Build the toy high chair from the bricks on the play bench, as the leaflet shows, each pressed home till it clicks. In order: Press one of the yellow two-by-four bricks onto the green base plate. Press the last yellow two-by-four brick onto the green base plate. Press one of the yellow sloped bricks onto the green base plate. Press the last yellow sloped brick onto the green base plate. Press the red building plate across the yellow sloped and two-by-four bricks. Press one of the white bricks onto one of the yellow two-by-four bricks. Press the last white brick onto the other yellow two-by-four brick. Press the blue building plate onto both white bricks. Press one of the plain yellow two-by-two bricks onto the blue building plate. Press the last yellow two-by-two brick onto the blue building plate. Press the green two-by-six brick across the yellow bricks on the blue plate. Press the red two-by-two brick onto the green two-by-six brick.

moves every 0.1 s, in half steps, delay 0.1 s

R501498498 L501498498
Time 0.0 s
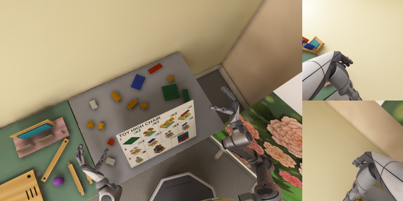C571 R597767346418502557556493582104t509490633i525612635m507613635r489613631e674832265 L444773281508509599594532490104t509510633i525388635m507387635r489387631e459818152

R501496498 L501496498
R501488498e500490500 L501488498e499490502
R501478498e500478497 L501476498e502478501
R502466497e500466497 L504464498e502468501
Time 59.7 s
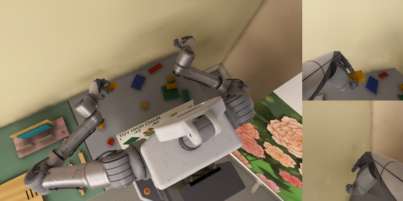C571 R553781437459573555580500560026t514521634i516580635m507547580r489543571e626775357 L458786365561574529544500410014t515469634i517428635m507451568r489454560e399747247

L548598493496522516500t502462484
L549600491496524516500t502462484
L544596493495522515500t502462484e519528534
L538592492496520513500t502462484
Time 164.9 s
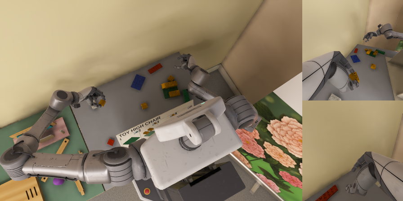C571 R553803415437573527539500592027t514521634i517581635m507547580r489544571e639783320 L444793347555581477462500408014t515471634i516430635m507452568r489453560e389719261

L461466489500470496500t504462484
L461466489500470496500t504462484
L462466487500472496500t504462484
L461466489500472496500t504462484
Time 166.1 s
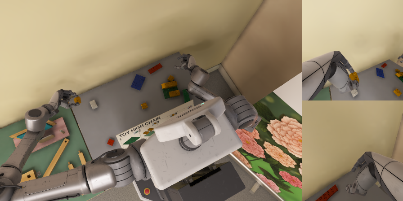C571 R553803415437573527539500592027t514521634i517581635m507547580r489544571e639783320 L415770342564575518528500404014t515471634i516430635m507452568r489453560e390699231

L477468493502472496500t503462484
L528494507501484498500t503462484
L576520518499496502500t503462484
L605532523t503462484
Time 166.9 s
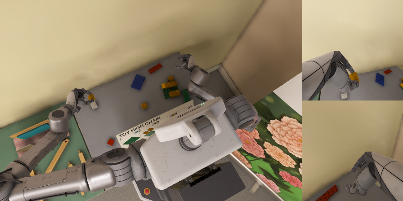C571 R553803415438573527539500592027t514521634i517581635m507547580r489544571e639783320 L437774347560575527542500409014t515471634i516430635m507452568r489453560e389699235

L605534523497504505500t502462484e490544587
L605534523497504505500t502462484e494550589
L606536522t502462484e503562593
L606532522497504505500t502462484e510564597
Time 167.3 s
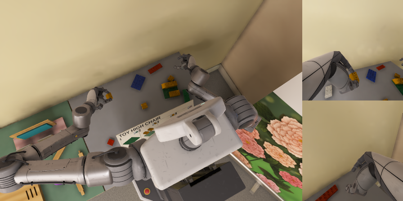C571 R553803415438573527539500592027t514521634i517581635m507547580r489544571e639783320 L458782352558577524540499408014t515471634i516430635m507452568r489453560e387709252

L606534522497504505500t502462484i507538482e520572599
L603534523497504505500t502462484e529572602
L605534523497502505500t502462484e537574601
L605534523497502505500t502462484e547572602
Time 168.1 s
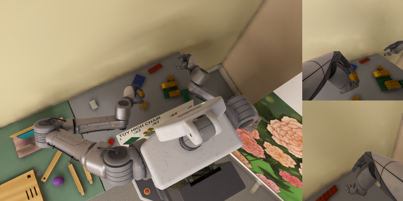C571 R553803415438573527539500592027t514521634i517581635m507547580r489544571e639783320 L502798362554582518535498406014t515470634i518430635m507452568r489453560e402738293

L602538520498502504500t503462484e584558573
L599540521498504504500t503462484e587554564
L596546519498502504500t503462484e588552556
L588552517498502504500t503462484e586548543
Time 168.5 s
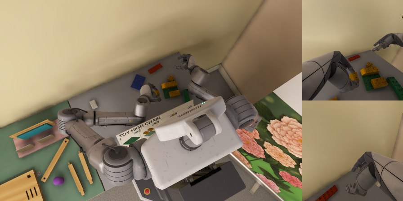C571 R553804415437573527539500592027t514521634i517581635m507547580r489544571e639783320 L523806367552584516533497406014t515470634i518430635m507452568r489453560e419751308

L575558515t503462484e578546528
L548552511499502502500t503462484
L521544502t503462484
L504528497t503462484
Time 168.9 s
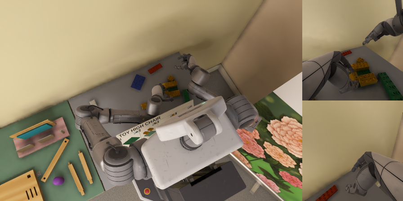C571 R553804415437573527539500592027t514521634i517581635m507547580r489544571e639783320 L537818370551585514532497405014t515470634i518430635m507452568r489453560e435760315

L501516498t503462484
Lt503462484
Lt503462484
L499498497t503462484
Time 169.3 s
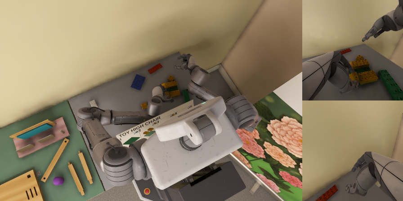C571 R553803415437573527539500592027t514521634i517581635m507547580r489544571e639783320 L537821370551585514532497405014t515470634i518430635m507452568r489453560e437763313

Lt503462484
Lt503462484
Lt503462484
Lt503462484
Lt503462484
Lt503462484
Lt503462484
Lt503462484
L497498496t503462484
Lt503462484
Lt503462484
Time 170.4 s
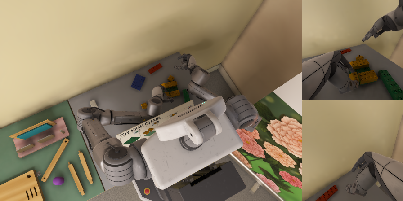C571 R553804415437573527539500592027t514521634i517581635m507547580r489544571e639783320 L537821370551585514532497405014t515470634i518430635m507452568r489453560e437763313

Lt503462484
Lt503462484
L501500498502502501500t503462484
L504506500501506503500t503462484
L506508501498508504500t503462484
L506506501t503462484e504490513
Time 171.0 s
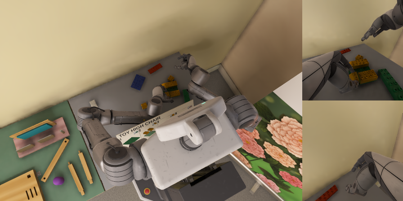C571 R553803415437573527539500592027t514521634i517581635m507547580r489544571e639783320 L537822370550585513530497405014t515470634i518430635m507452568r489453560e437762314

L503504499t503462484
L500504500t503462484
L498504499t503462484
L499506497t503462484
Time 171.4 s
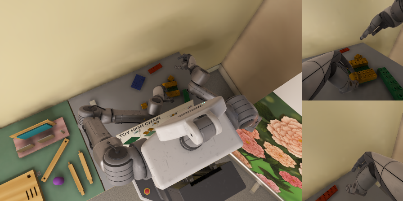C571 R553803415437573527539500592027t514521634i517581635m507547580r489544571e639783320 L538823371550586512528497404014t515471634i518430635m507452568r489453560e438761315

L499510497t503462484
L499514497t503462484
L499516497t504462484
L499520497t504462484i506537482
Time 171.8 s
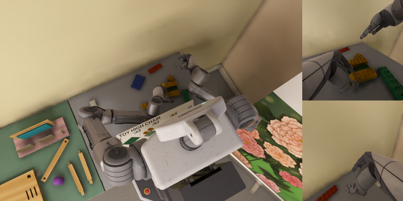C571 R553803415437573527539500592027t514521634i517581635m507547580r489544571e639783320 L538825370550586512528497404014t515471634i518430635m507452568r489453560e438762314

L499522497t503462484
Lt504462484
Lt504462484
Lt504462484
L499520497t504462484
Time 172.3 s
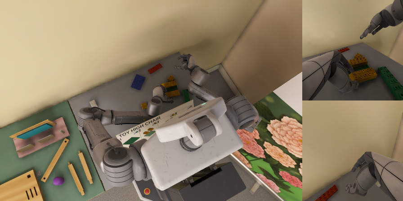C571 R553803415437573527539500592027t514521634i517581635m507547580r489544571e639783320 L538825371551585512528497404014t515471634i517430635m507452568r489453560e438763314

L499516497t502479494i503520493
L499510497t500499500i500500501
L499506497t500501500i500499500e502498505
L499500497
Li500499500
L500496496t500500499i500499500
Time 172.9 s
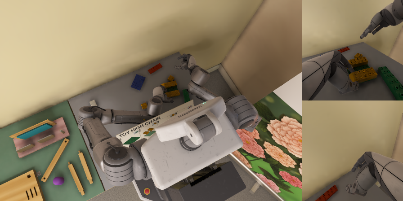C571 R553804415437573527539500592027t514521634i517581635m507547580r489544571e639783320 L538825371550586512528497404018t515474634i517428635m507452568r489453560e438762315

Lt500504500i500495500m500500501
L499498497t499508500i500491500m500501506r500502505
Lt499506500i499492500
Lt499502500i499497500m500500507r500501506
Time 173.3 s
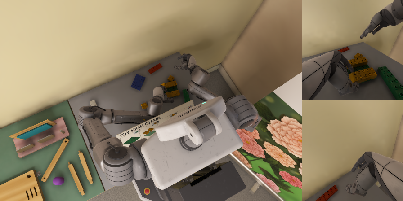C571 R553803415437573527539500592027t514521634i517581635m507547580r489544571e639783320 L538825370550586512529497404024t514477634i517423635m507452570r489454561e438762315

Lm499500506r500501506
Rt500499500i500501500 Lm499500505
Rt499493501i499509502 Lr500501503
Rt497482501i499520501 Lr500501502
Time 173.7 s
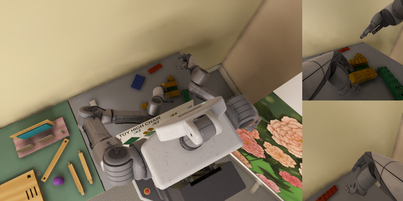C571 R553803415437573527539500592027t514521634i517581635m507547580r489544571e639783320 L538825370550586512529497404027t514480634i516420635m506453579r489456569e438762315

Rt496475500i500525499 Lm500500501
Rt497478498i501520497
hold
hold
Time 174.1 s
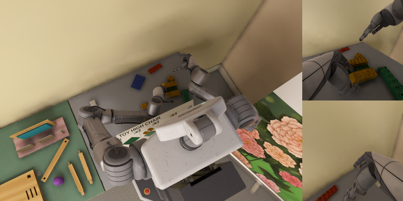C571 R553803415437573527539500592067t509495634i516608635m507547580r489544571e639783320 L538825370550586512529497404027t514480634i516419635m506453580r489457571e438762315

Rt500498499
hold
hold
R480494499t501504501i500493502 L492478498
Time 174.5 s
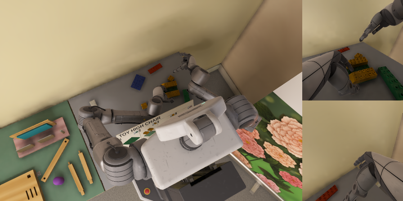C571 R553803415437573527539500592073t509491633i517612634m507547580r489544571e639783320 L538825370550586512529497404027t514480634i516419635m506453580r489457571e438762315

R463490502499496497500t501508501i500490501 L479458496
R455494504496486489500t502510501i500488501e487494556 L446452495502498496500e446464491
R457500505495476484500t502510500i500490500e504478576 L418458494503496495500e425460471
R462502504495470479500t502510499i500490497 L399466492504494493500e414460452
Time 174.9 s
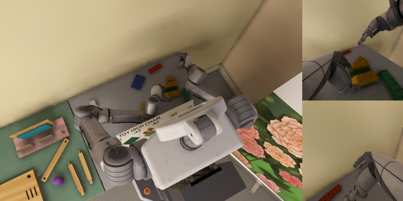C571 R547803416439575523535500594060t510498634i517601636m507547580r489544571e636784325 L533818370550585513529497404027t514479634i516419635m506453580r489457571e432758314

R465502503494470477500t502510495i500490493 L395472490504494493500e414464439
R468500502496470478500t502510492i499490490 L394476489504492491500e419464430
R470500503496468478500t503510490i500491491 L393480491504492491500e425464422
R470502503498468477500t502510493i500491495 L391482490504492491500e431464419
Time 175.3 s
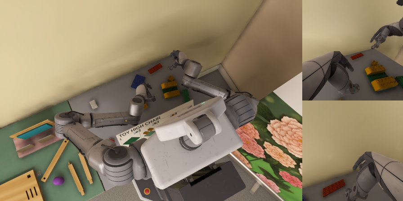C571 R540804416448585508515499599038t513512629i516587628m507547580r489544571e638778342 L511812369554582517534498406027t514479634i516419635m506453580r489457571e415750302

R471502504500470478500t502510497i501491499 L391484490506492492500e439464416
R472502502500470478500i501490500 L391486490506492492500e446464415
R472502502501468476500t501505500i501495500 L390484492504492491500e455464417
R470504501503468477500t501503500i501496500 L391486490504492491500e463468419
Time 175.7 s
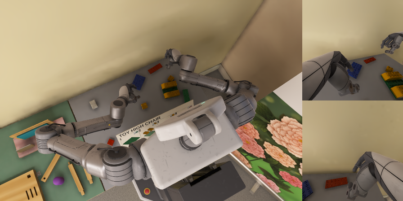C571 R534805417462592498492500600020t515524623i517574624m507547580r489544571e636771355 L489808368558578524539499408027t514479634i516419635m506453580r489457571e401742285

R472506502505470478500t501504500i500498500 L394484492506492492500e468470421
R470506501506470479500t501505500 L401484493505494494500
R470508501506470479500t500503499i500496499 L408486492504496496500
R470510501508470479500t500508498i501491497m500500497r500500498 L428488493
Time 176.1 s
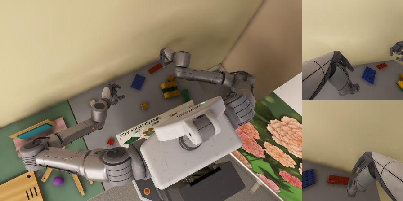C571 R529807417479598494470500595014t516529623i518571624m507547580r489544571e631766366 L466805367560574529544500410027t514479634i516419635m506453580r489457571e394736268

R471512499510470480500t500501500i500501500m499500500r501500500 L449490495
R471518499509470482500m500500501r500500501 L476494499
R474522498508474484500 L494498499
R483526498507484490500i500501500
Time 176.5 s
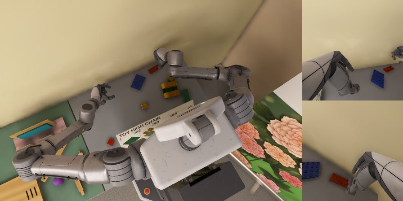C571 R523811418495600497450500587010t517532622i518569623m507547580r489544571e625763374 L455803366561573530544500410027t514479634i516419635m506453580r489457571e392733260

R492526498504492497500
R501520498
R501510498500500500500
hold
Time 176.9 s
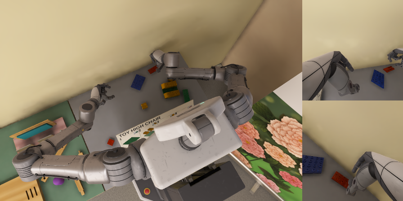C571 R521816418500600500443500582011t516531622i518570623m507547580r489544571e622764374 L455803366561573531544500410027t514479634i516419635m506453580r489457571e392733260

R500500500
hold
hold
hold
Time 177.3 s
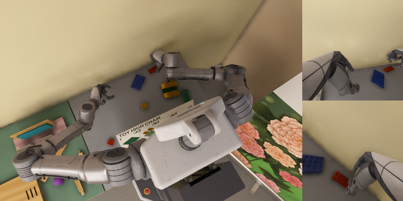C571 R521817418500600500443500582011t516531622i518570623m507547580r489544571e621764374 L455803366561573531544500410027t514479634i516419635m506453580r489457571e392733260

hold
hold
L503498499
L504498500
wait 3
R501514498
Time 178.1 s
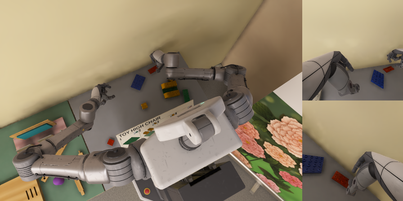C571 R521817418500600500443500582011t516531622i518570623m507547580r489544571e621764374 L455803366561573531544500410027t514479634i516419635m506453580r489457571e392733260

R501530498
R501542498
R501544498e490514488
R501538498500502500500e491510491
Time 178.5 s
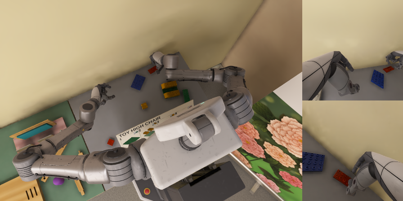C571 R520822418500600500443500582011t516531622i518570623m507547580r489544571e620766372 L455803366561573531544500410027t514479634i516419635m506453580r489457571e392733260

R501526498
R501516498
R503508499
hold
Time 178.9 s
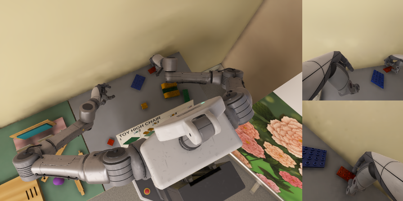C571 R520829418500600500444500583011t516531622i518570623m507547580r489544571e619768371 L455803366561573531544500410027t514479634i516419635m506453580r489457571e393733260

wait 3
Rt501502500i500499500
Rt501505500i500496500
Rt501505500
Rt500502500i500498500
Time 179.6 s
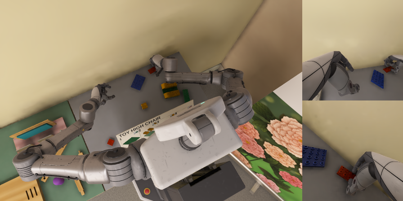C571 R520829418500600500444500583009t517533622i518569623m507547580r489544571e619768370 L455803366561573531544500410027t514479634i516419635m506453580r489457571e393733260

Rt500503499i500497499m500500499r500500499
Rt500507497i501493497m500500497r500500497
Rt500507497m500500496
Rt500504499i500497499m500500496r500500497
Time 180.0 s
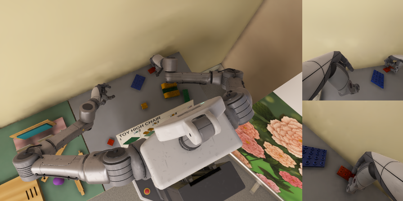C571 R520829418500600500444500583005t517536622i518567623m507547578r489544569e619768370 L455803366561573531544500410027t514479634i516419635m506453580r489457571e393733260

Rt500504499m500500497r500500497
Rt500504499m500500497r500500497
Rt500504499m500500497r500501497
R501496498
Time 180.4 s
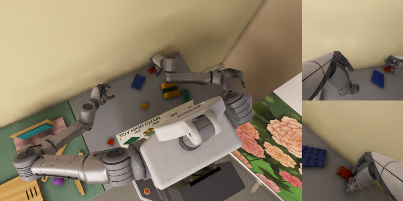C571 R520829418500600500444500583005t517536622i518567623m507547574r489544566e619768370 L455803366561573531544500410027t514479634i516419635m506453580r489457571e393733260

R501478498t500504499m500501498r500501498
R502458496500496500500
R508446488502484501500 L501498498
R513446475500472500500t500504499i501496499m500500499
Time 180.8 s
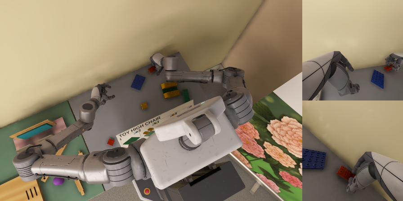C571 R520823417500600500442500581005t517536622i518567623m507548571r489545563e620767372 L455803366561573531544500410027t514479634i516419635m506453580r489457571e393733260

R519454467500464500500i501495499r500501499
R522466462500462500500t500505498i501494498m500500499
R522478460498462499500t500507498i501493497m500501498r500501498
R521484459497464501500t500508497i501492496e538452517
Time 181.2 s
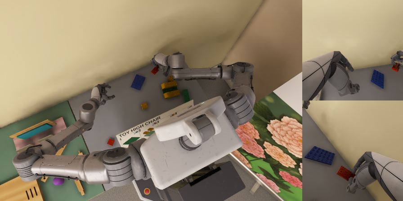C571 R524815411500600501423499564005t517536622i518567624m507548570r489546562e629758375 L455803366561573531544500410027t514479634i516419635m506453580r489457571e393733260

R521488459499464502500t501509497
R521492459500462500500t501510497i502490496m500500499r500500499
R521494459498462499500t501510497
R522494460497462501500t501510497
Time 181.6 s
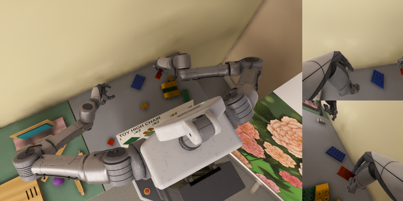C571 R528813403500600502409500542005t517536622i518567624m507549568r489546561e637749377 L455803366561573531544500410027t514479634i516419635m506453580r489457571e393733260

R522496460497462501500t501509496
R521498459498462499500t501509496
R521500459500464500500
R522500457500464500500
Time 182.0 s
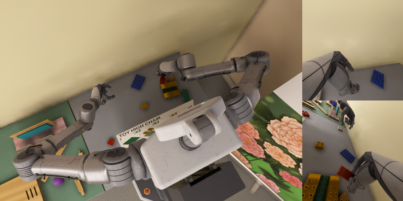C571 R532812394500600501401500516005t517536622i518567624m507549568r489546560e641740380 L455803366561573531544500410027t514479634i516419635m506453580r489457571e393733260

R525500454498464499500
R526502453498462499500
R524510452499464502500
R522518455499470502500
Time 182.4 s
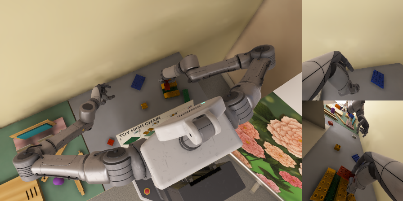C571 R537813385500600502401500489005t517536622i518567624m507549568r489546560e644731383 L455803366561573531544500410027t514479634i516419635m506453580r489457571e393733260

R516524468498480499500
R509528482
R502520492t500506498i501493496
R502512496t500504499i500495497
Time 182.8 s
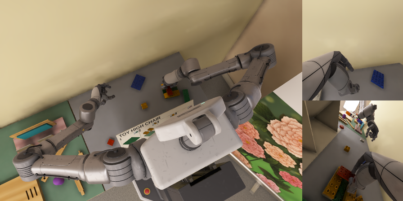C571 R540818379500600501403500477005t517536622i518567624m507549568r489546560e643730383 L455803366561573531544500410027t514479634i516419635m506453580r489457571e393733260

Rm500500501r500500501
Rt500504499i501496498
Rm500499502r500499502
hold
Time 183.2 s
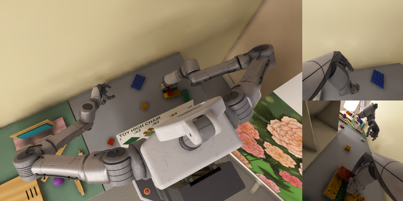C571 R540819379500600501403500478006t517536623i518567623m507549569r489546561e643731383 L455803366561573531544500410027t514479634i516419635m506453580r489457571e393733260

hold
R501504498
R502508496500498500500
R502508496
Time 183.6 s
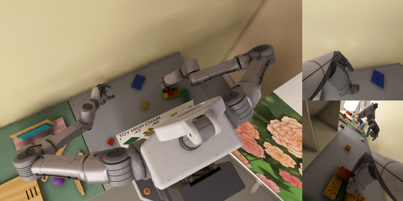C571 R540820379500600501403500478005t517536623i519567623m507548570r489545563e643731383 L455803366561573531544500410027t514479634i516419635m506453580r489457571e393733260

R499504497
R499504497
R499504497
R499506497
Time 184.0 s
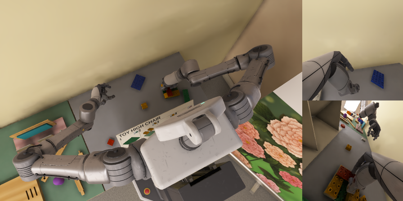C571 R540821379500600501403500477005t517536623i519567623m507548570r489545563e643732383 L455803366561573531544500410027t514479634i516419635m506453580r489457571e393733260

R501508498t501505498
R501512498t501506498i501495498r500501499
R501518498t501507498i501494498m500501499
R503522499t501509498i501493498m500501498r500501498
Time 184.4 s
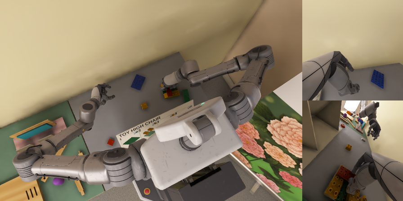C571 R540822379499600501403500477006t517535622i519566622m507548570r489546562e642732383 L455803366561573531544501410027t514479634i516419635m506453580r489457571e393733260

R503526499t501510498
R503520499t501511498i501492498
Rt501511498
Rt501511498
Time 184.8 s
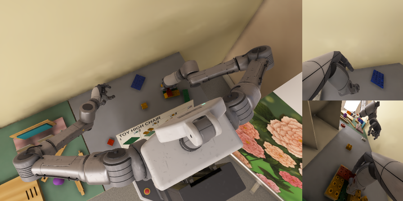C571 R540823379499600501403499477007t517534621i519566622m507549568r489547560e642733383 L455803366561573531544501410027t514479634i516419635m506453580r489457571e393733260

Rt501511498
Rt501509499i501494499
R504512497t500503500i500498500
R504506497t500499500i500501500
R503500499
R504496497
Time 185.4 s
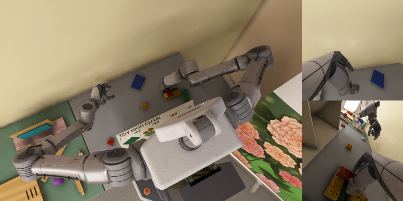C571 R540823379500600500403500477007t517534621i519566621m507549568r489547560e642733383 L455804366561573531544500410027t514479634i516419635m506453580r489457571e393733261

Rt500498500i500502500
Rt500497500i500503500
Ri499503501m500499502r500499502
R500498500t499497501i499503502m500499506r500498505
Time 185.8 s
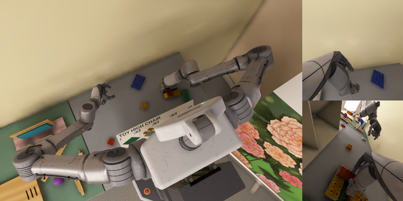C571 R540823379500600501403500477011t517532621i519569621m507549568r489547560e642733383 L455803366561573531544501410027t514479634i516419635m506453580r489457571e392733260

Ri499503501m500498508r500497507
Ri500502501m500499507r500498507
R503496499m500500505r500499505
R505480503m500501503
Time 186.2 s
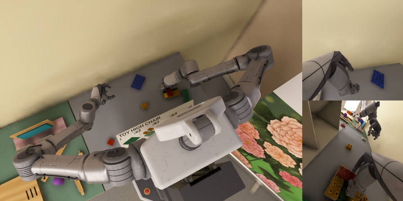C571 R540823379500600501403500477014t516529622i518572623m507546577r489543569e642733383 L455803366561573531544500410027t514479634i516419635m506453580r489457571e392733260

R511460510i500501500m500500502r500500502
R528450530
R546448550
R558452563
